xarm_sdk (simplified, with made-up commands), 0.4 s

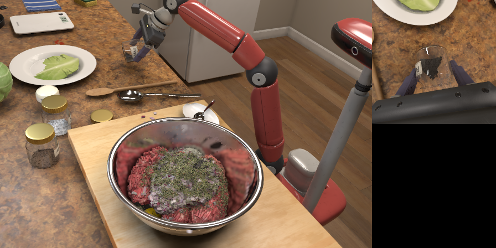R 451 -360 973, 44 -33 -83, -19 -94 27, 71. Camera 882 704 1555, -42 -67 -61, -88 47 10
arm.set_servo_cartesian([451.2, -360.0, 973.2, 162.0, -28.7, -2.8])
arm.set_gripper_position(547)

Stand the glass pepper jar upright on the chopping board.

arm.set_servo_cartesian([468.6, -324.6, 984.3, 154.0, -20.4, 23.9])
arm.set_gripper_position(463)
